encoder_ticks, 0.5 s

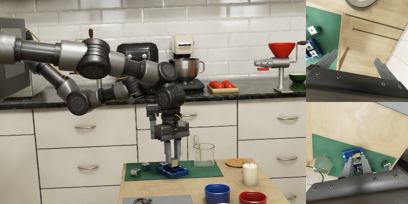R joints 84 -5 -131 27 -63 32 13, 678 -154 63, 0 0 -100, -87 -50 -1, 24. L joints 41 -13 -11 70 -5 -113 21, 619 84 95, 0 0 -100, 0 100 0, 110. Torso joints 785. Camera 598 -1442 496, 2 98 -18, 100 -2 -4
3006,1991,561,2359,1333,2408,2192,24,2516,1905,1923,2849,1988,761,2290,110,785

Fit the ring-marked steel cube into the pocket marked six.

3001,1988,558,2352,1336,2409,2196,0,2516,1905,1923,2849,1988,761,2290,110,785
